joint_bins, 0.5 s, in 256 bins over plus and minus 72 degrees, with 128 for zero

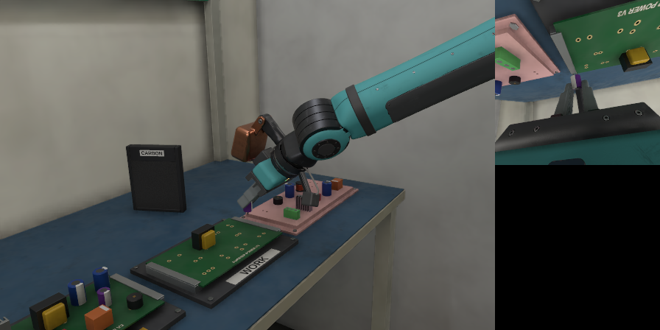R joints -9 -4 119 -40 26 53, 732 39 79, 69 -18 -70, 25 97 0, 17. Camera 420 795 391, 36 -89 -28, -93 -37 -4

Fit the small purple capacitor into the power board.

113 139 118 114 168 180 26
